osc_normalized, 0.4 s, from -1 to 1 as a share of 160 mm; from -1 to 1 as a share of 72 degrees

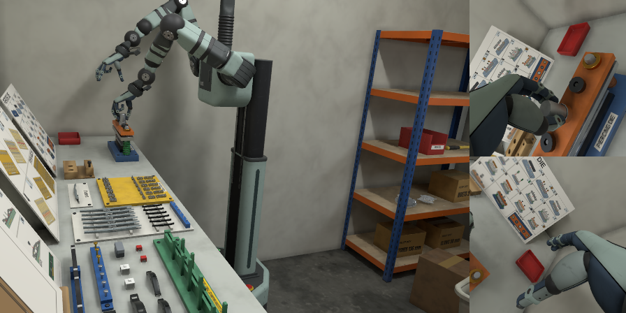R 494 -199 298, 0 0 -100, 99 10 0, 81, tips 13 -11 103, 20 89 104, 5 90 105, -9 34 56. L 465 -60 156, 0 0 -100, -94 33 0, 18, tips 13 -21 104, 20 -51 105, 5 -53 105, -8 -35 47. Base. Camera 734 1626 470, -41 -87 -26, -91 41 8

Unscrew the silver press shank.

[0.000, -0.005, -0.001, 0.000, 0.000, 0.000, -1.00, 0.000, 0.000, 0.000, 0.000, 0.000, 0.000, 0.000, 0.000, 0.000, 0.000, 0.000, 0.000, -0.002, 0.002, 0.007, -0.004, -0.001, 0.529, 0.92, 0.000, 0.000, 0.000, 0.000, 0.000, 0.000, 0.000, 0.000, 0.000, 0.000, 0.000, 0.000, 0.000, 0.000, 0.000]
